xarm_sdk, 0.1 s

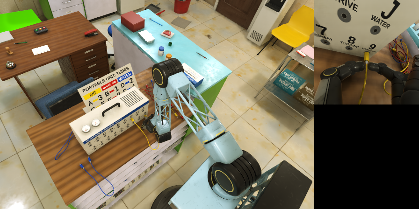R 675 -151 35, 77 -31 -56, -8 -91 41, 5, tips 0 -16 158, 30 125 157, 0 12 160, -30 121 160. Base. Camera 147 449 1303, 36 -47 -80, -70 -71 9
arm.set_servo_cartesian([675.2, -150.9, 34.5, 144.0, -46.5, 23.0])
arm.set_gripper_position(28)
arm.move_thumb(0.0, -15.9, 157.6)
arm.move_index(30.3, 124.7, 156.8)
arm.move_middle(0.0, 12.5, 159.8)
arm.move_ring(-30.3, 121.4, 159.9)
base.move(0.0, 0.0, 0.0)

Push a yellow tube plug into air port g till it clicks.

arm.set_servo_cartesian([680.2, -150.9, 34.4, 144.0, -46.4, 22.9])
arm.set_gripper_position(0)
arm.move_thumb(0.0, -10.9, 157.6)
arm.move_index(30.3, 124.9, 156.7)
arm.move_middle(0.0, 7.7, 160.2)
arm.move_ring(-30.3, 124.2, 157.3)
base.move(0.2, 0.0, 0.0)
